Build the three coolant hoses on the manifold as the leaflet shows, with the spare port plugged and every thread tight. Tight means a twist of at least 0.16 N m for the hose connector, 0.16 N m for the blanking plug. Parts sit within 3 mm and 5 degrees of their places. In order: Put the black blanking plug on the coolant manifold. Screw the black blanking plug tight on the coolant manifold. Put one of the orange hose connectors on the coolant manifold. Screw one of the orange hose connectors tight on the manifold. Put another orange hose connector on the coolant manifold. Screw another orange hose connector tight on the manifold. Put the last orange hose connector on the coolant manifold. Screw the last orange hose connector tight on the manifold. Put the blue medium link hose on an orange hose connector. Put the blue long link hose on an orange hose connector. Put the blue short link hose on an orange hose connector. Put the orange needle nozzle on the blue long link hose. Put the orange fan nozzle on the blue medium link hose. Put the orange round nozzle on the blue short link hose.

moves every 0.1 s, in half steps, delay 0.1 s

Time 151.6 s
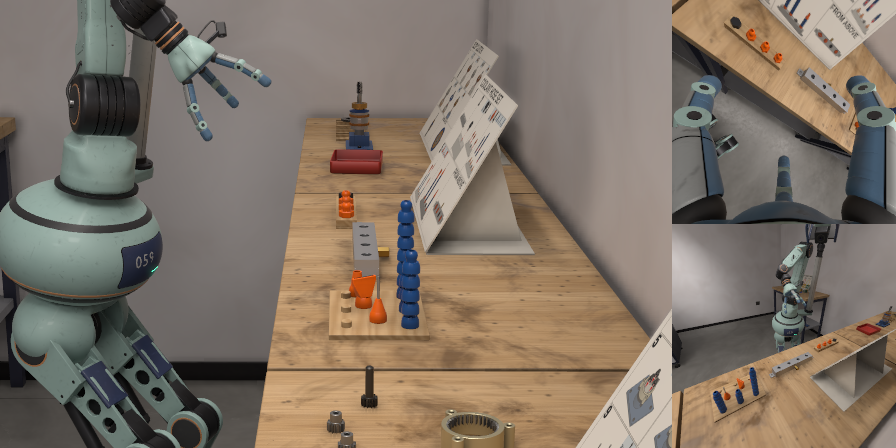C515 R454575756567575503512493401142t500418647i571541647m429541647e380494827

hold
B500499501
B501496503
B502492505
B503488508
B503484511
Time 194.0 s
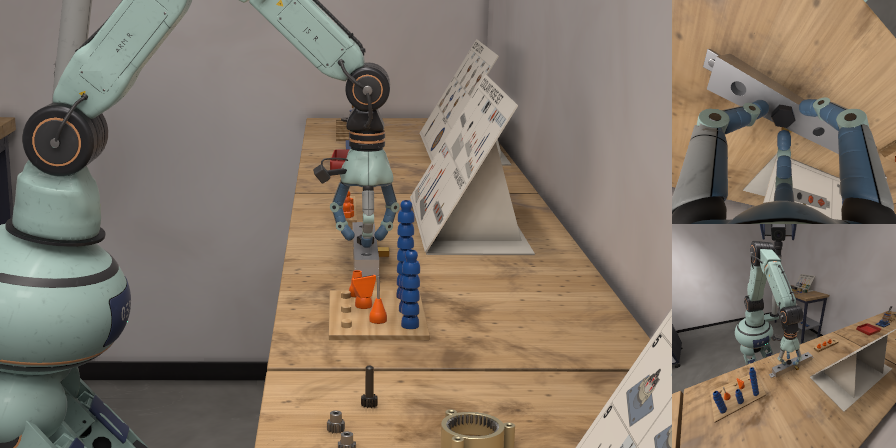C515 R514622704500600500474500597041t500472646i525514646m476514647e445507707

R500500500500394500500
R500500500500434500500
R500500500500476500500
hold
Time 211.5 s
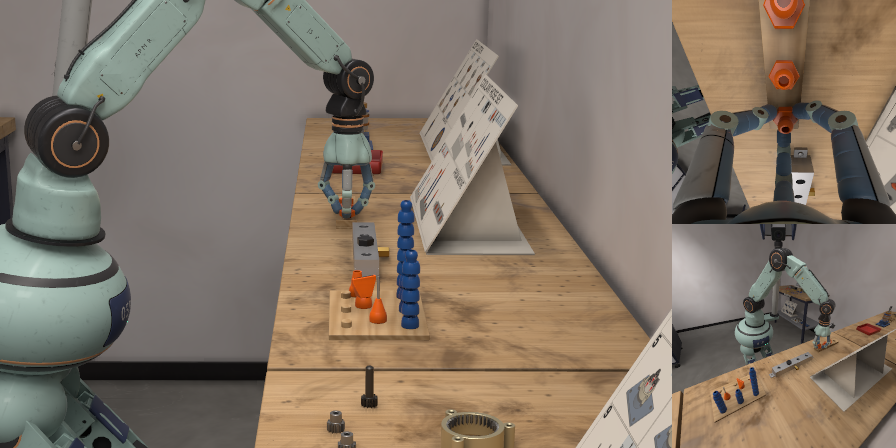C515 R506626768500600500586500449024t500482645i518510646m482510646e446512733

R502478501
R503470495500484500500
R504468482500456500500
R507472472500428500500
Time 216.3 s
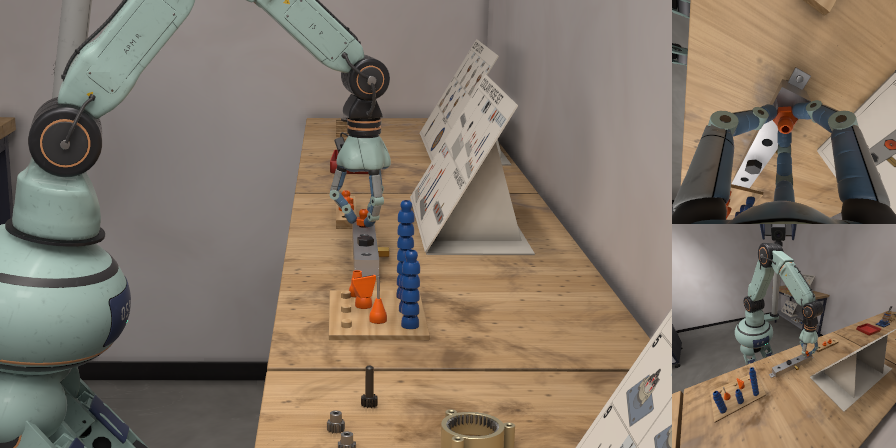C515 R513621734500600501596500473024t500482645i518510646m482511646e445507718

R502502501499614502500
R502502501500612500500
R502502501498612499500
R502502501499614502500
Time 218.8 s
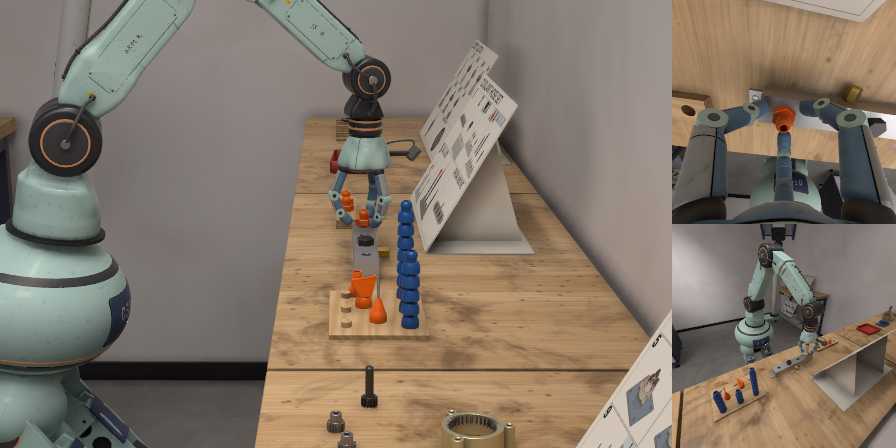C515 R514621734500600500485500401041t500471646i525515646m476514646e445508718

R502500501502390501500
R500500500503388499500
R500500500501390498500
R500500500501390498500
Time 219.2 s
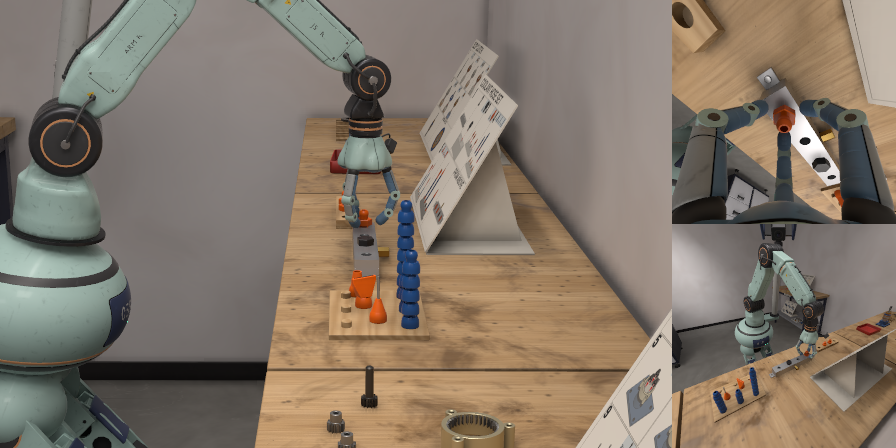C515 R514621734500600501555500416041t500471646i525515646m476514646e445508718

R500500500502388501500
R501500498500390500500
R500500500501390498500
R500500500502390501500
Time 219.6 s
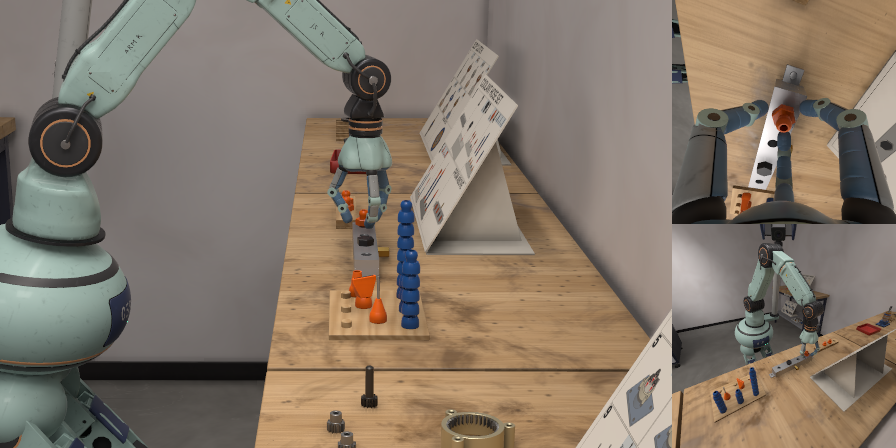C515 R514621734500600500600500497041t500471646i525515646m476514646e445508718

R500500500502390501500
R500500500501390498500
R500500500501390498500
R500500500500390500500
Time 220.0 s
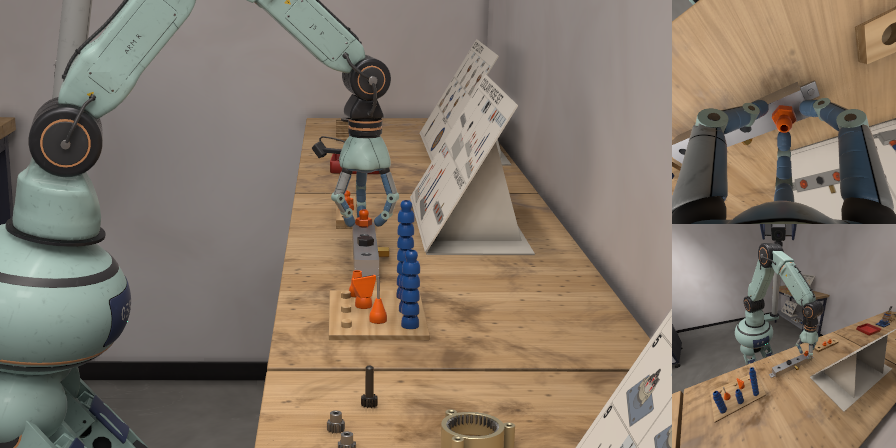C515 R514621734500600501569499573041t500471646i525515646m476514646e445508718

R500500500500390500500
R500500500500388500500
R500500500502388501500
R500500500503390499500
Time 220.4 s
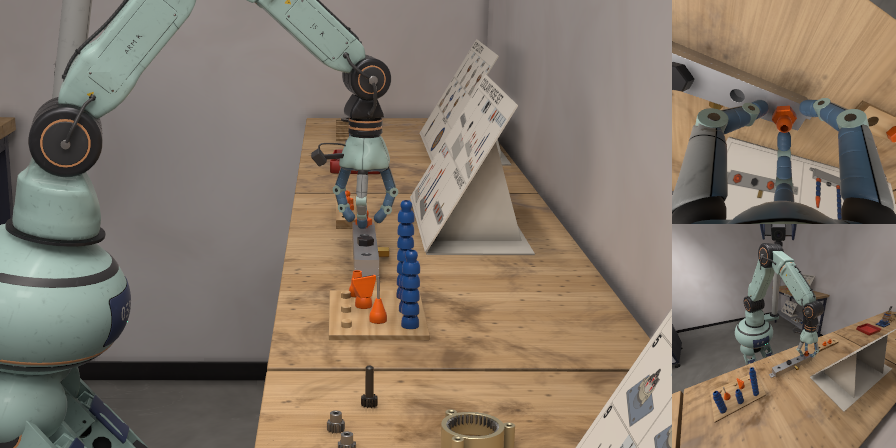C515 R514621734500600500490500600041t500471646i525515646m476514646e446508718

R500500500501390498500
R500500500501390498500
R500500500500396500500
R500500500500434500500
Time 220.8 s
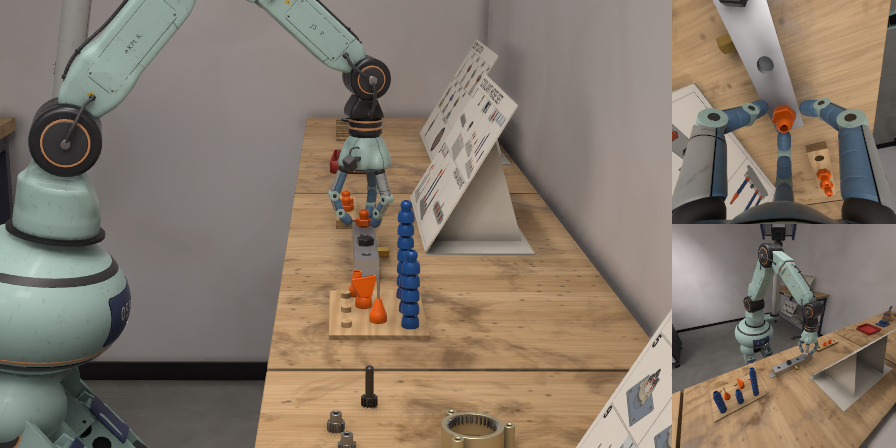C515 R514621734500600500421500561041t500471646i525515646m476514646e445508718

hold
hold
hold
R500498500t500504500i496498500m503498500
hold
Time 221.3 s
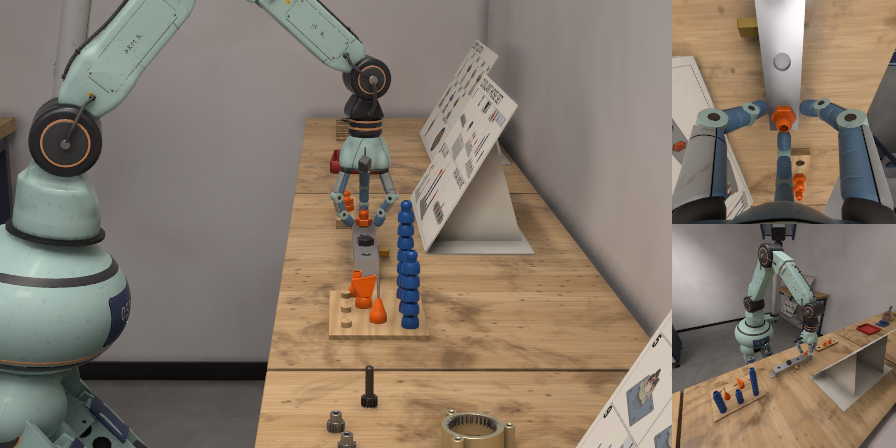C515 R514621734500600500415500553040t500472646i524514646m476514646e445508718

hold
R500500500500502500500t500504500i496498500m503498500
Ri496498500m503498500
Rt500504500i496498500m503498500
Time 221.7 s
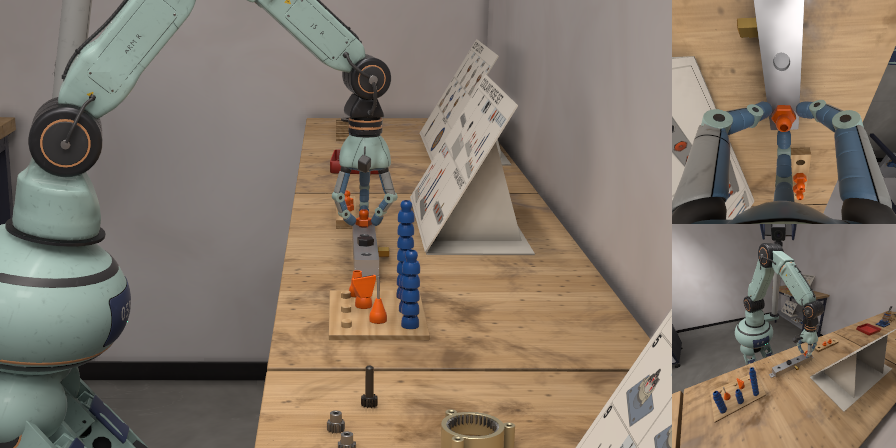C515 R514621734500600500416500554030t500477646i520512646m480512646e445508718

Rt500504500i496497500m503498500
R500500500500504500500t500499500i501500500m503498500
R500500500500522500500t500503499i495496498m505497498
R500500500500544500500t500512494i484490491m515491492
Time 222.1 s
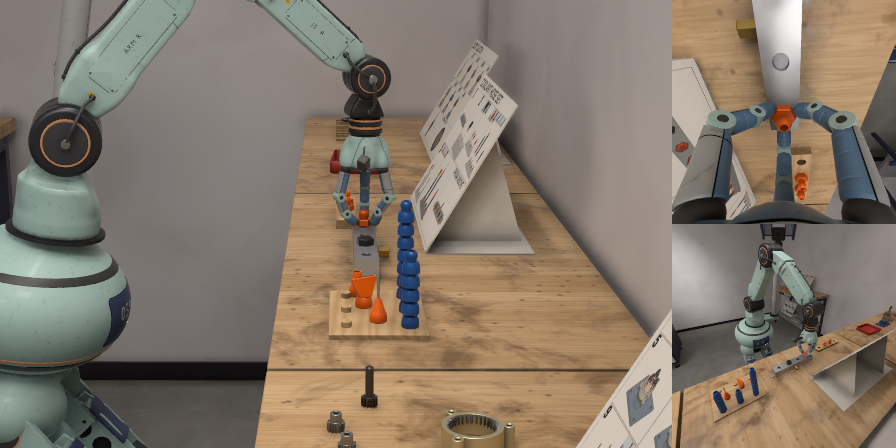C515 R514621734500600500420500560028t500478646i519511647m482511647e445508718

R500500500500574500500t500516492i479489488m519489489
R502500501498598499500t500515493i480491489
R503500499497610501500t500515493i478492488m518486488
R501498498499610502500t500517492i475491486m519484486
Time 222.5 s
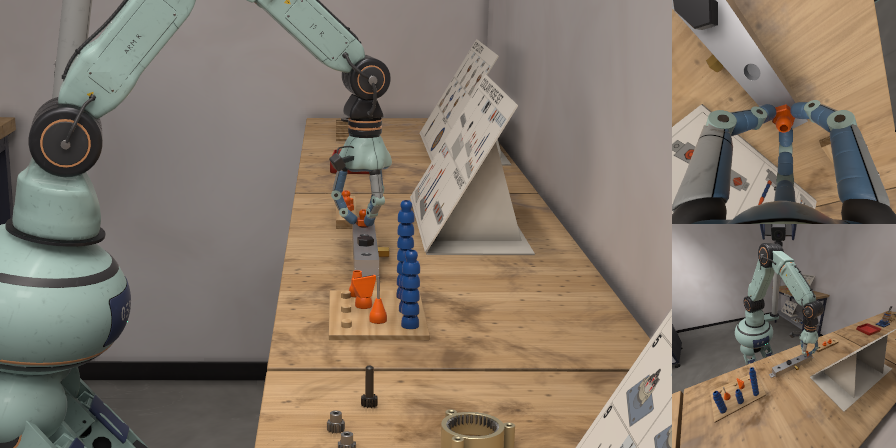C515 R514621734500600500476500597022t500481645i517508646m485512645e445508718

R500498500500610500500t500518491i473489483m521482484
R500498500500612500500
R500498500500612500500i473490483m521482484
R500498500497612501500
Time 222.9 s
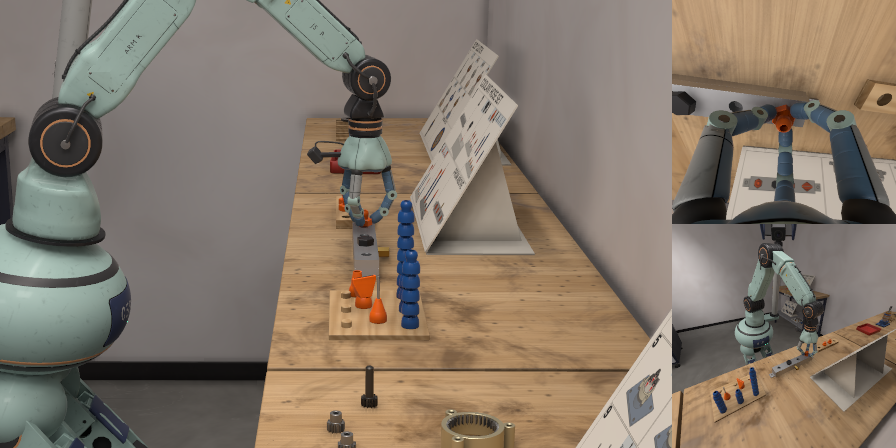C515 R514621734500600501557499582021t500481645i517508645m485511645e445508718

R500498500497612501500
R501498498500610500500
R501498498500610500500i473491484m521481485
R500498500500612500500
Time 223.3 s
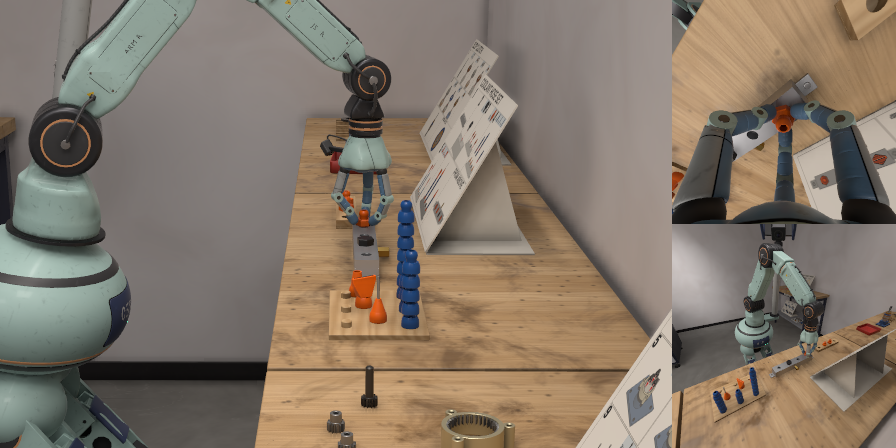C515 R514622734500600500599500513021t500481645i517508645m485511645e445508718

R500498500500612500500
R498498499499610502500
R498498499497610501500
R498498499497612501500
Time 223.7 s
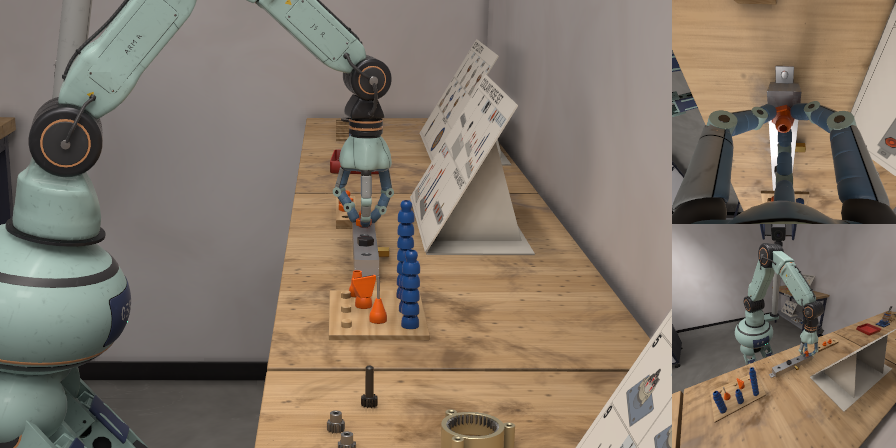C515 R514622734500600500575500434021t500481645i516508645m484510645e445508718

R498498499500612500500i473492484m521481484
R498498499500612500500
R498498499498612499500
R498498499497610501500
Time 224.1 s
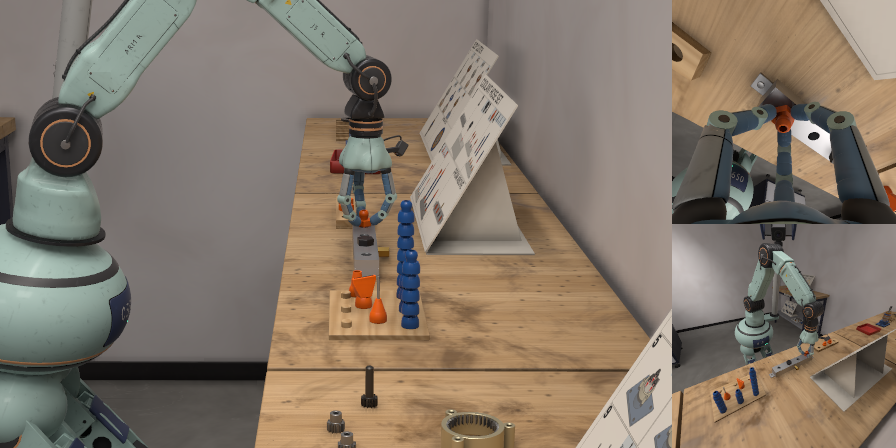C515 R514622734500600500499500400021t500481645i515509645m483510645e445508718

R497498501499612502500
R499498502500612500500
R499498502498610499500
R499498502498602499500
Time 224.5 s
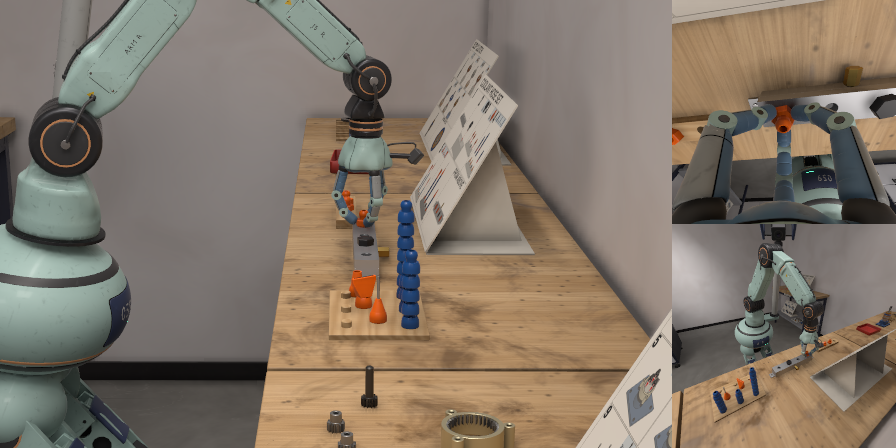C515 R514622734500600500424500435021t500481645i515509645m483510645e445508718

R499498502500564500500
R499498502500524500500
hold
hold
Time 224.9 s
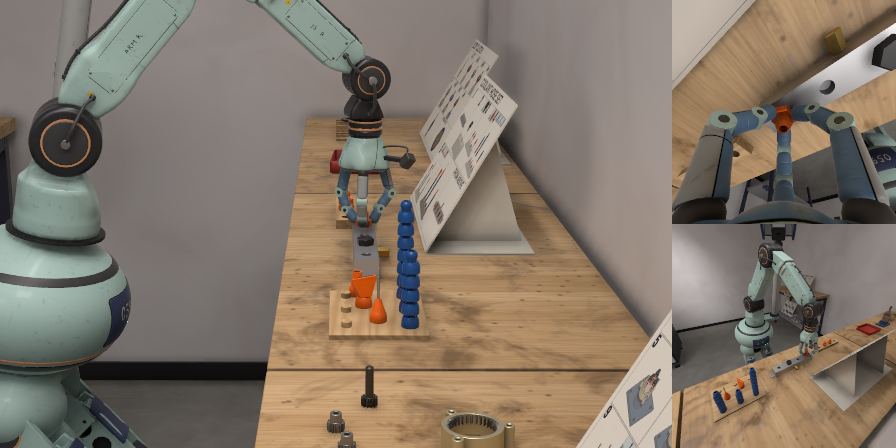C515 R514622734500600500409500459022t500481645i515509645m483510645e445508718

Rt500514493i481492489m518486488
R499498502500498500500t500505498i493497497m506495497
Rt500499500i501501500m499500500
R499498502500494500500t500497500i502502500m497501500
R502500501500476500500t500495500i503503500m496502500
R500500500500454500500t500493500i507504500m494503500
R500500500502424501500t500494501i508503501
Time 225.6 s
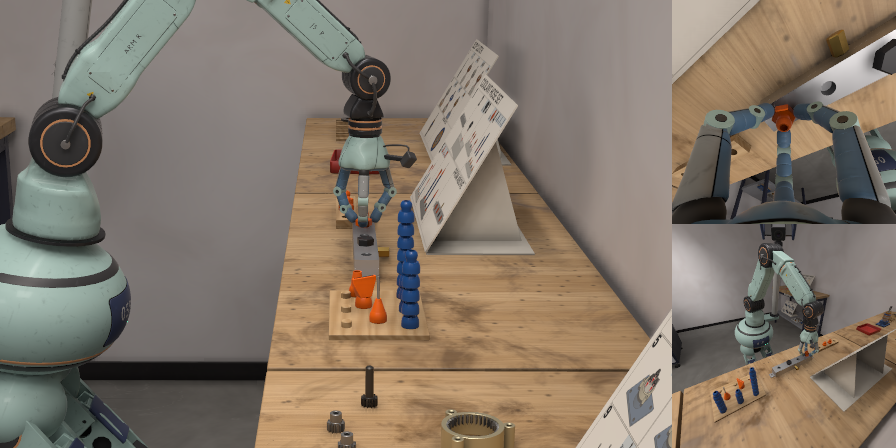C515 R514621734500600500415500448030t500476645i518512646m480512646e445508718

R500500500502398501500i506502501m497502501
R500500500500388500500i502500501
R500500500501384498500
R500500500503386499500
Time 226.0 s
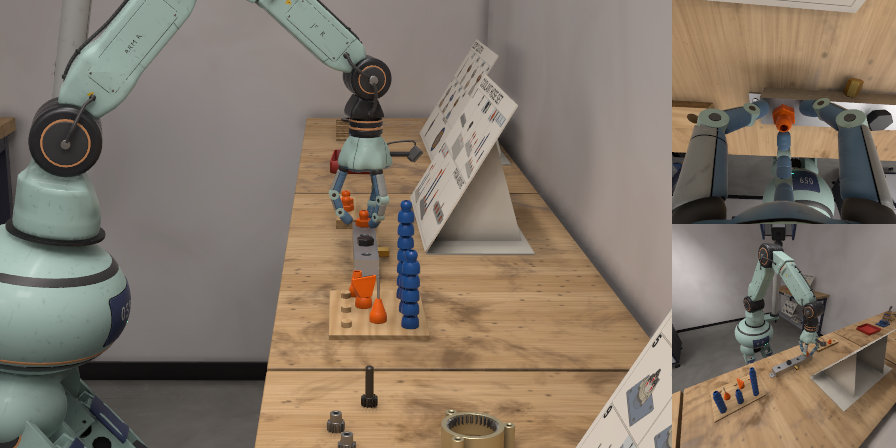C515 R514621734500600500475500403041t500472646i525514647m476514647e445508718

R500500500502384501500
R500500500500384500500
R500500500500386500500
R500500500502386501500
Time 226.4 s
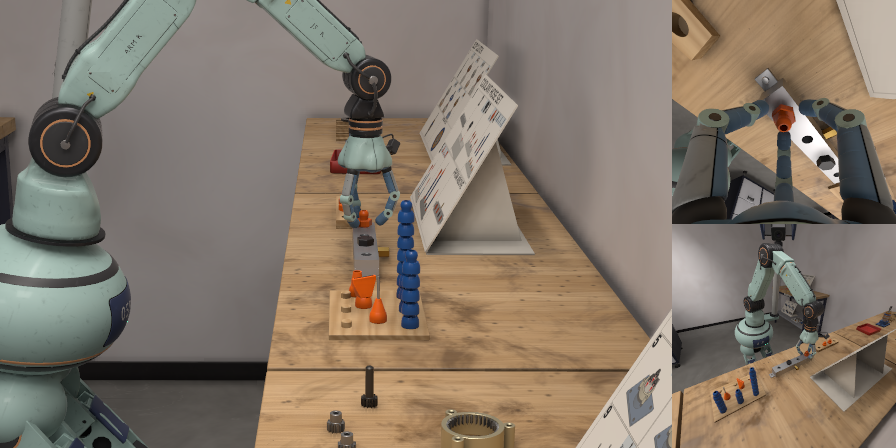C515 R514621734500600500559500419040t500472646i524514647m476514647e445508718

R500500500502384501500
R500500500503384499500
R500500500503386499500
R500500500500384500500
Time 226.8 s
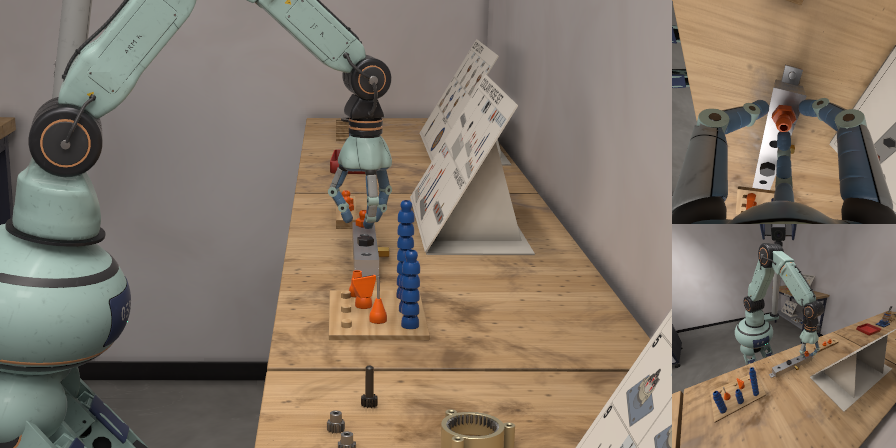C515 R514621734500600501600500494040t500472646i524514647m476514647e445508718

R500500500500386500500
R500500500500384500500
R500500500503384499500
R500500500503386499500
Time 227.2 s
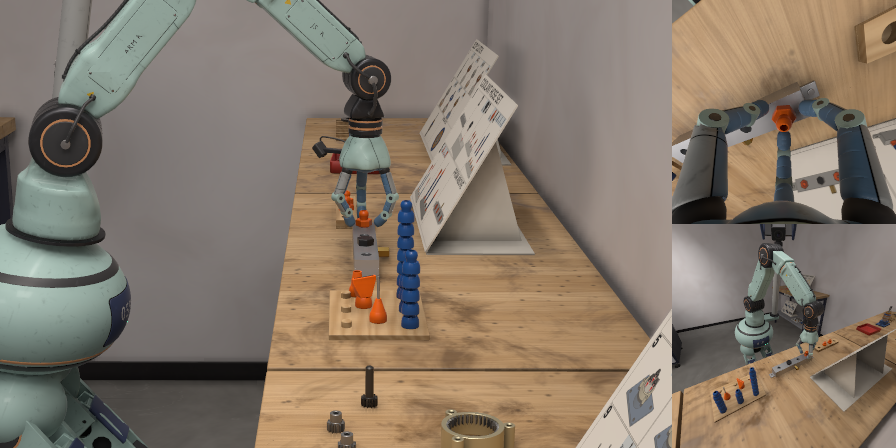C515 R514621734500600500568500573040t500472646i524514647m476514647e445508718

R501500498500386500500
R500500500500384500500
R499500502500384500500
R500500500501386498500
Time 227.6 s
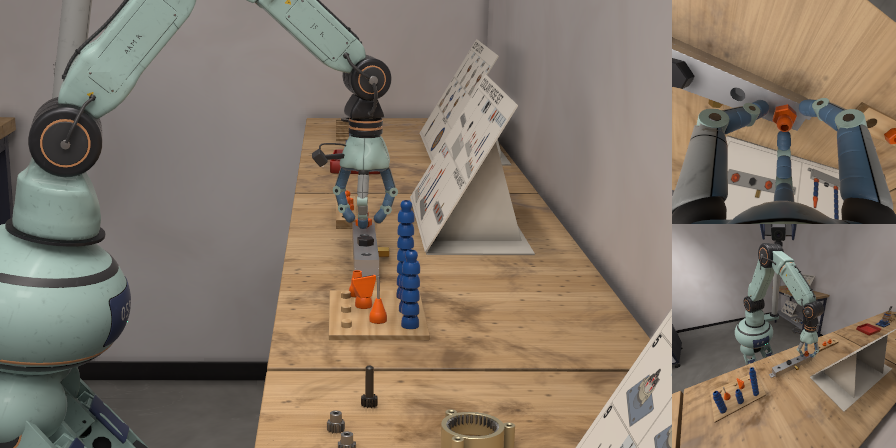C515 R514621734500600500488500599040t500472646i524514647m476514647e445508718

R500500500503386499500
R500500500502384501500
R500500500500392500500
R500500500500434500500
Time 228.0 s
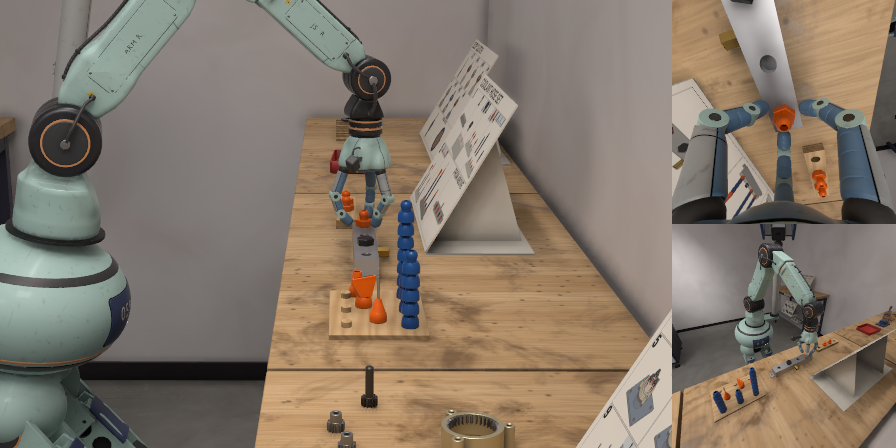C515 R514621734500600500416500555040t500472646i524514647m476514647e445508718

R500500500500478500500
hold
hold
Rt500504500i495497500m504497500
hold
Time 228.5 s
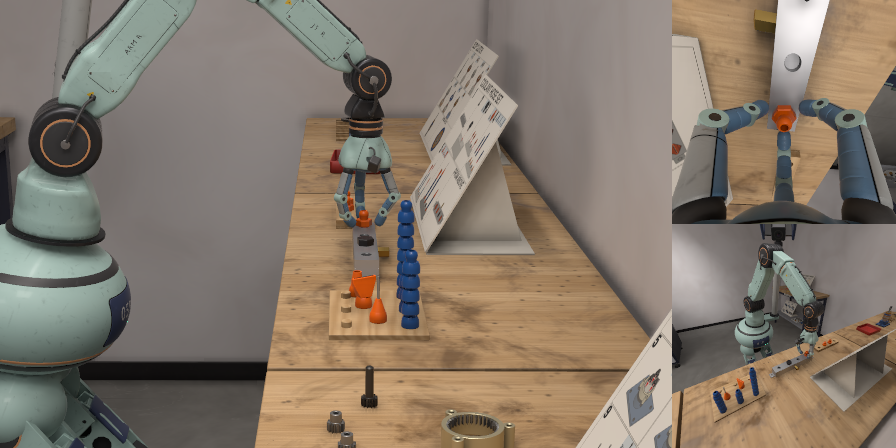C515 R514621734500600500407500538040t500472646i524514647m476514647e446508718

Rt500504500i495497500m505497500
Rt500504500i495497500m505498500
R500500500501502498500t500504500i495497500m505498500
Rt500504501i499500500m505497500
